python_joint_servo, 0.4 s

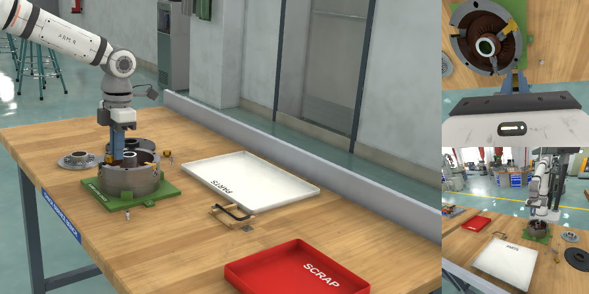R joints -2 6 111 0 66 -2, 476 18 134, -4 0 -100, 7 -100 -1, 11. Torso joints 347. Camera 98 -1075 580, 49 80 -35, 86 -51 4
arm.servo_j([-0.040, 0.104, 1.937, 0.004, 1.145, -0.029])
arm.gripper.move(0.011)
torso.move(0.347)

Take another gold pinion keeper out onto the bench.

arm.servo_j([0.175, 0.180, 1.967, -0.038, 1.103, -0.223])
arm.gripper.move(0.000)
